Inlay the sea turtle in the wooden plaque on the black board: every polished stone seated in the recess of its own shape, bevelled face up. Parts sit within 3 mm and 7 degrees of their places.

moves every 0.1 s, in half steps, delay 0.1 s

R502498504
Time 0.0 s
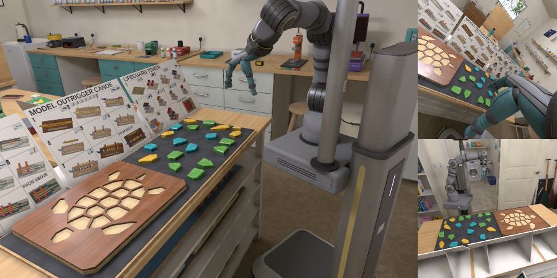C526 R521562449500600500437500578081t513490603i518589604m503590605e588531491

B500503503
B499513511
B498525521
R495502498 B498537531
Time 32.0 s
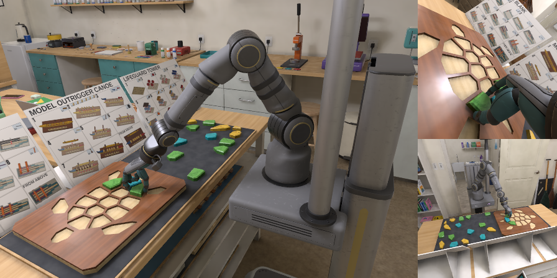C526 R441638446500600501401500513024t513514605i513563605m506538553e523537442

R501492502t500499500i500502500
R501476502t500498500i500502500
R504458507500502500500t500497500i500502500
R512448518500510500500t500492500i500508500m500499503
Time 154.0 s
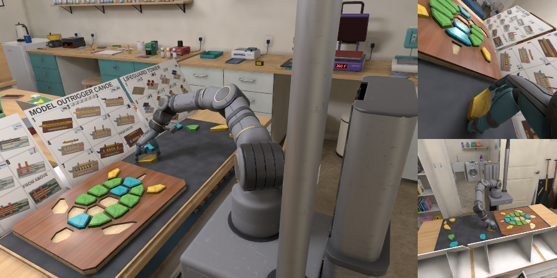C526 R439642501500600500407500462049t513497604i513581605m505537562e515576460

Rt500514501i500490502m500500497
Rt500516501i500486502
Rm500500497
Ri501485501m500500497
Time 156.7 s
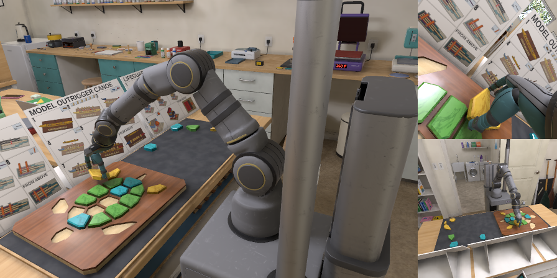C526 R406629456501600497426502567046t513500605i513580606m505538552e491542418

R412492388506584500500
R417496394506578500500
R433508410503564500500
R450526430503548500500
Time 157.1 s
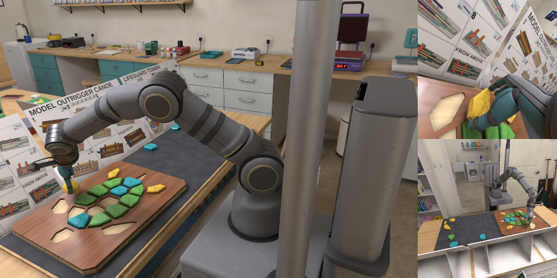C526 R391628439500600499463501593046t513500605i513580606m505538552e477551401

R471534457502530499500
R485534476500516500500
R495524491
hold
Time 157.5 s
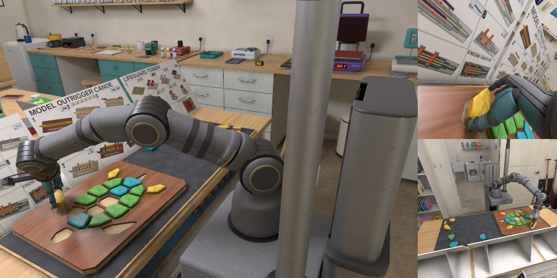C526 R386633431500600500479500598046t513500605i513580606m505538552e469562396

hold
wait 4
R503498503t500515500
hold
hold
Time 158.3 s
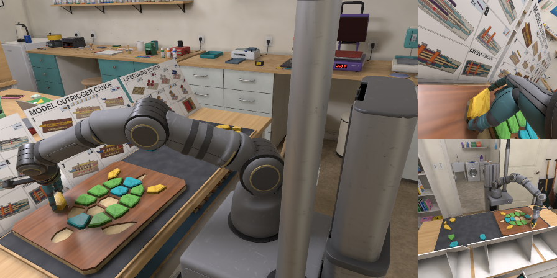C526 R386635431500600500480500598046t513500605i513580606m505538552e469563396

hold
R503508503
R504516505
R504518505
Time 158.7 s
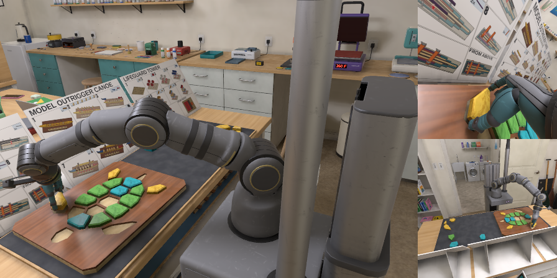C526 R386635432500600500480500598046t513500605i513580606m505538552e469563396

R504514505
R500508503500498500500
R497506500
R500502497500500500500
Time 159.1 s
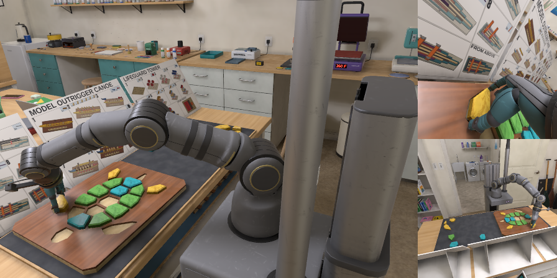C526 R387638432500600500479500598046t513500605i513580606m505538552e468564396

R503502497500504500500
R504500499
R503500503500500500500
hold
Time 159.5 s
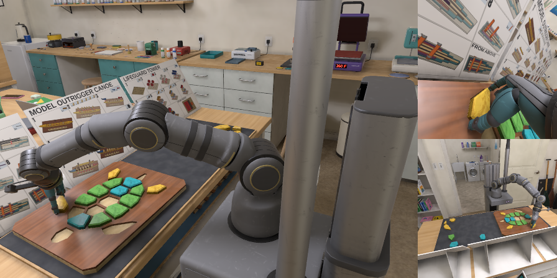C526 R387638431500600500481500598046t513500605i513580606m505538552e468565396

hold
hold
Rt500511501i500490501
R501496502t500504500i500497500
R501494502t500499500i500501500
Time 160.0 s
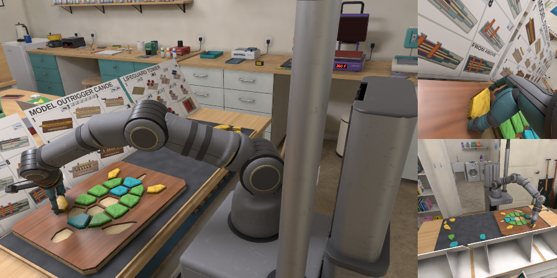C526 R387638432500600500480500598046t513500605i513580606m505538552e468564396

R501490502t500499500i500501500
R501472502t500498500i500501500
R501456502t500498500i500502500
R501448502t500496500m500499504
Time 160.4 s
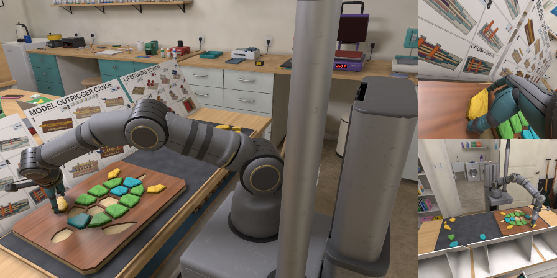C526 R387636432500600500480500598049t513498604i513582606m505538552e469563396

R501450502m500500505
R500466503i500501500m500500506
Rm500500505
Rm500500504
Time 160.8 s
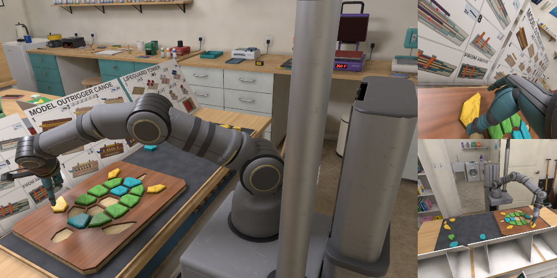C526 R387629432500600500480500598054t513494604i513584605m505537557e470561396

Rm500499503
R500498500
Rm500500501
B500497500
B500488500
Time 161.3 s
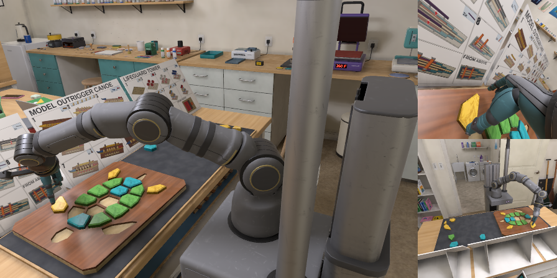C526 R387628432500600500480500598054t513494604i513585605m505536562e470561396

B500474500
B500460500
B500449500
B500442499
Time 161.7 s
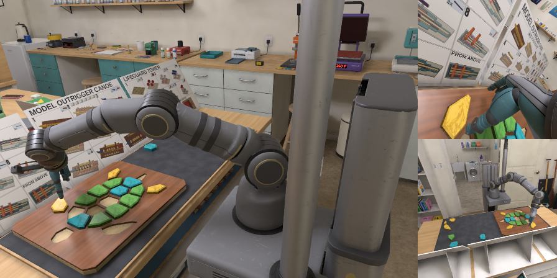C526 R391628440500600500480500598054t513494604i513585605m505537562e475561405

B500438499
B500438500
B500440500
B500446500
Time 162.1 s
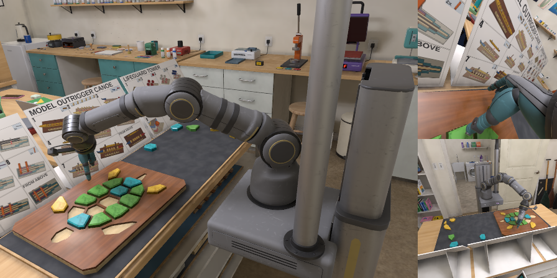C526 R404628463500600500480500598054t513494604i513585605m505537562e487561427

B500456499
B500468499
B500481500
hold
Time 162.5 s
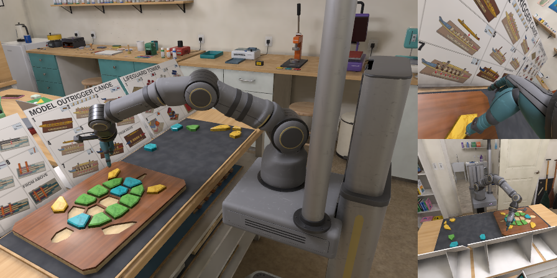C526 R413628480500600500480500598054t513494604i513585605m505537562e496561444

hold
hold
hold
hold
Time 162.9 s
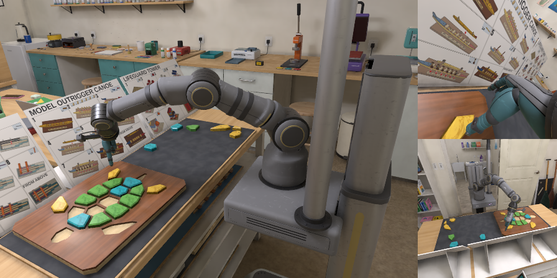C526 R413628481500600500480500598054t513494604i513585605m505537562e497561446

R512498516t500505500i500496500
R524498534
R544498563500502500500t500504500i500496500
R560500585t500504500i500496500
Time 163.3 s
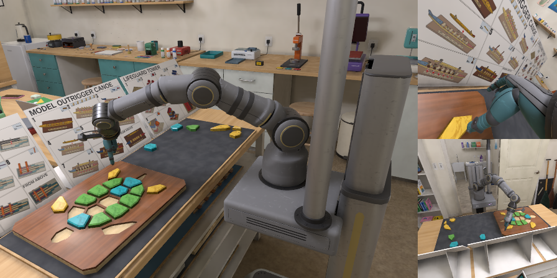C526 R415628483500600500480500598048t513498605i513581606m505537562e497559446

R577500608500504500500t500501500i500499500
R590500623500504500500t500505500i500495500m500500499
R597498633500504500500t500501500i500499500m500500501
R599498636500504500500t500503500i500497500m500500501
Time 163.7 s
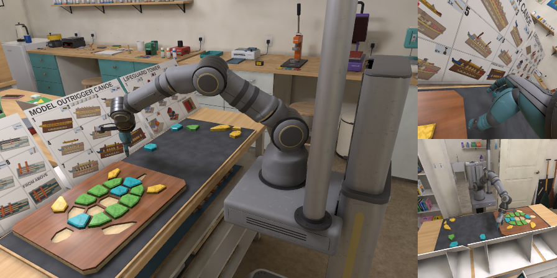C526 R425628498500600500481500598043t513501605i513577606m505537562e502552451

R599498636500504500500t500508500i500492500m500500499
R599498636500504500500t500501500i500498500m500500499
R598500638500504500500t499498500i499503500m500499500
R598500638500504500500m500500501
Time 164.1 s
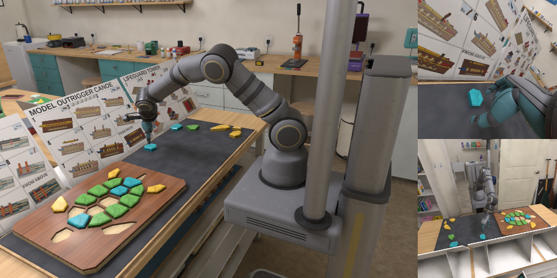C526 R441628520500600500483500599035t513507605i513571606m505537562e508547458

R598498638500504500500
R599498636500504500500
R599500636500504500500
R598502635500504500500
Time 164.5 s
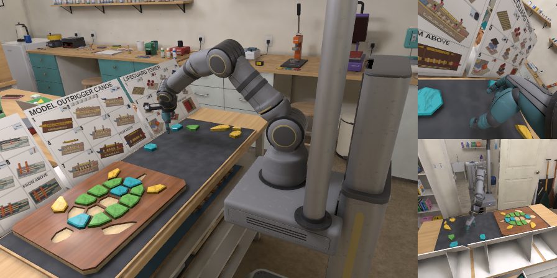C526 R457628542500600500485500599041t512503605i512576606m505537563e513545468

R593512629500504500500
R585524617500504500500
R567538593
R549544569
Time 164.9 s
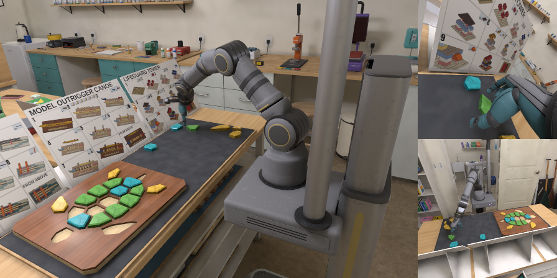C526 R472630563500600499487501599041t512503605i512576606m505537563e518549480

R530542540
R515534521
R507522508
hold
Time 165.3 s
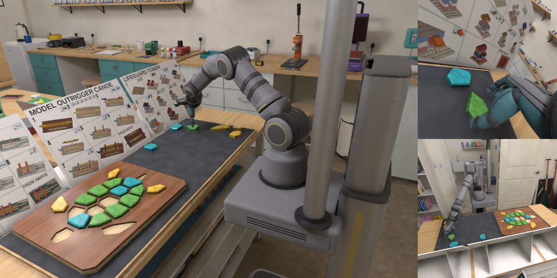C526 R478637572500600499488501599041t512503605i512576606m505537563e519553486

hold
hold
hold
hold
R497516500t500501500i500499500
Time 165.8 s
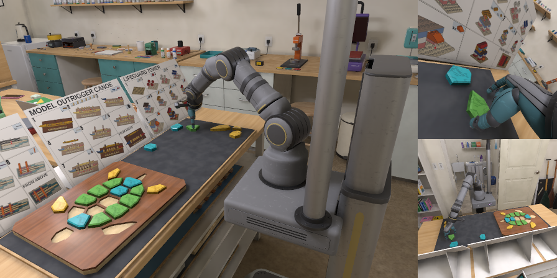C526 R479638572500600500488500599041t512503605i512576606m505537563e519554487

R497530500t500504500i500497500
R499530498
R499518498i500497500
Rt500503500i500497500
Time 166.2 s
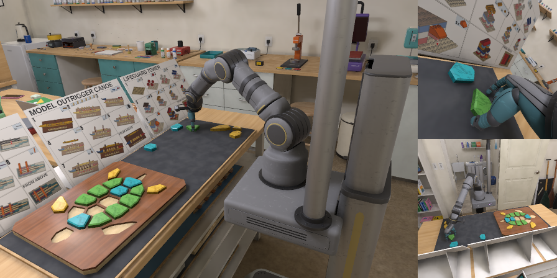C526 R478642572500600499488501599036t512506605i512574606m505537563e517556487

Ri500497500
Rt500503500i500497500
Rt500503500i500497500
Rt500503500i500497500
Rt500504500i500496500
Rt500504500i500495500
Rt500504500i500494500
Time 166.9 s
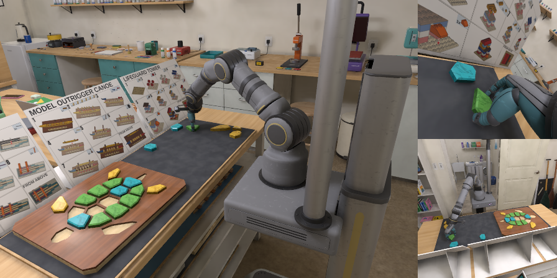C526 R478642572500600500488500599026t512512605i512566606m505537563e517556487

Rt500499500i500497500
Rt501504499i501494499m500500499
Rt501510498i501489498m500500497
Rt501515497i502486497
R500488500m500500497
R500470497t501515498i502486497m500500497
R495452488501496502500i501486497
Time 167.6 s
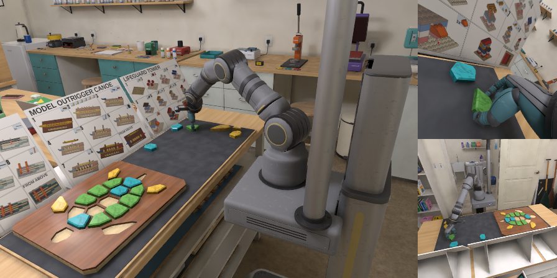C526 R478642572500600500488500599024t513513604i513563605m505537559e517556487

R486440472501492502500m500500497
R474440448500484500500
R459444422500474500500
R445456397500466500500m500500498
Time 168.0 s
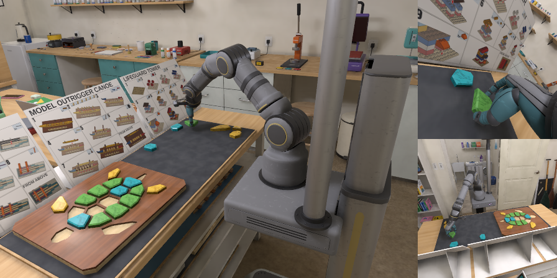C526 R476634569499600500484500599024t513513604i513563605m505537556e519550484

R434472375500460500500
R427486360499456498500e517456443
R424496351499452498500m500501498
R423498350499452498500
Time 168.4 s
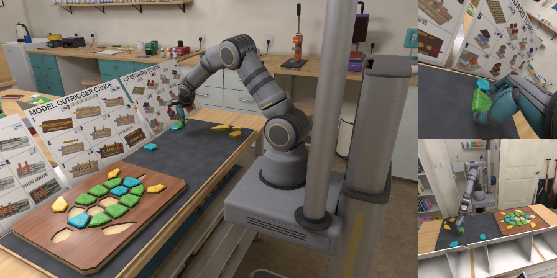C526 R467628550499600501465499594024t513513604i513563605m505537554e522542474

R423500350500452500500
R423500350500452500500
R423500350498452501500
R423500350497452500500
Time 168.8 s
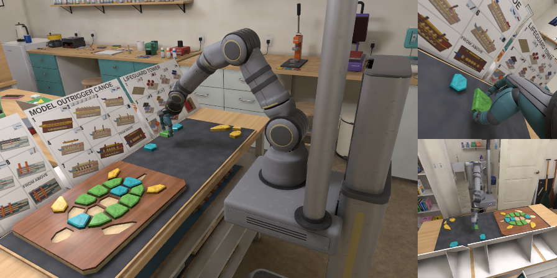C526 R454628526500600501441499581024t513513604i513563605m505538552e523538466

R423498350497452500500
R423500350499452498500
R423500350500452500500
R423500350500452500500
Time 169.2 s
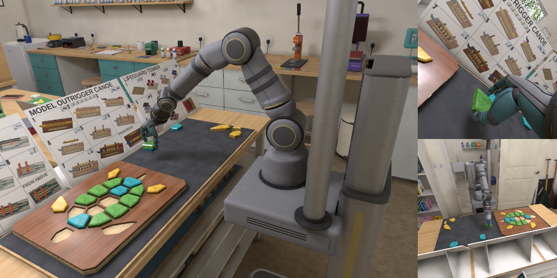C526 R442628502500600500422500562024t513513604i513563605m505538552e522537461

R423500350498452501500
R424498351498452501500
R424498351498452501500
R424498351500452500500
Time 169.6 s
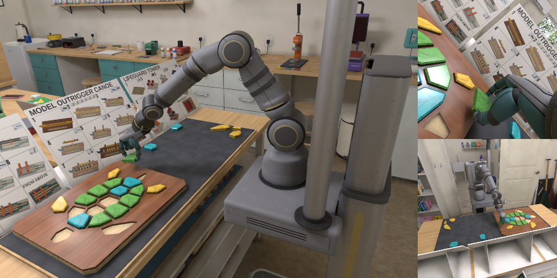C526 R429628477500600500408500539024t513513604i513563605m505538552e518538457

R423500350500452500500
R423498350498452501500
R423498350498452501500e442554500
R427498357498452501500e441560498
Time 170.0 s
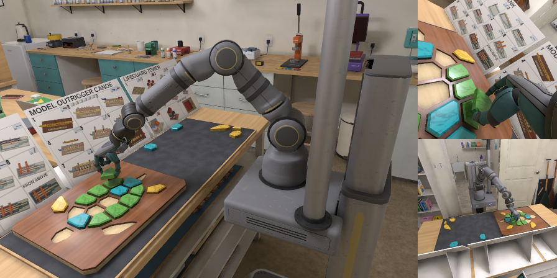C526 R416628453500600501401500513024t513513604i513563605m505538552e511543455

R430498367498456501500e441566493
R441506389498464501500
R455522414498472501500
R471532445498482501500
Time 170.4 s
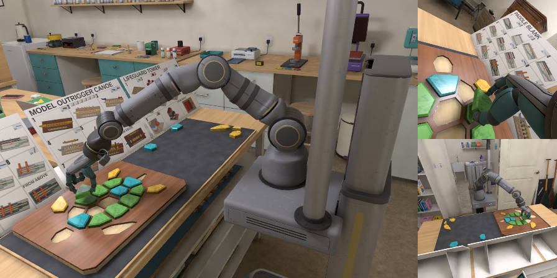C526 R405629430500600500401500488024t513513604i513563605m505538552e502553454

R485534471
R494526487498494501500
hold
hold
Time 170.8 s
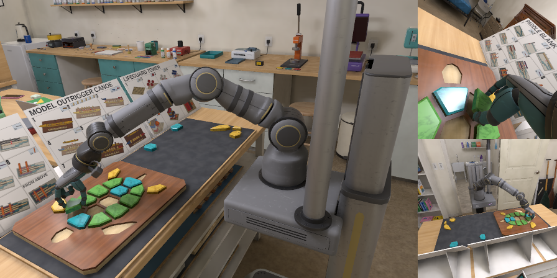C526 R401634423500600500402500480024t513513604i513563605m505538552e497560452

hold
hold
R501508502
R503516503
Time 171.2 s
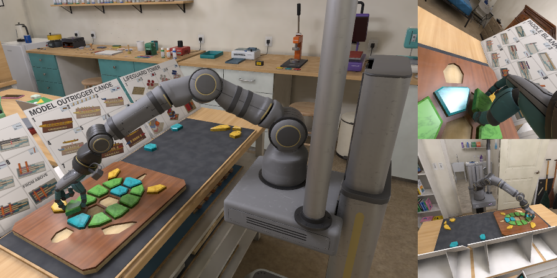C526 R401635423500600499402500479024t513513604i513563605m505538552e497561452

R500520503
R500516503
R500508500500498500500
R503504497
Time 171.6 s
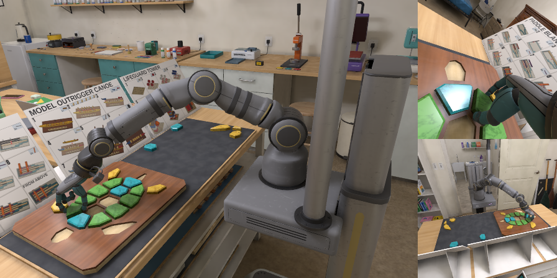C526 R401638423500600499402500479025t513513604i513563605m505538552e496562452

R504502502500500500500
R504500505500504500500
hold
R500500503500500500500
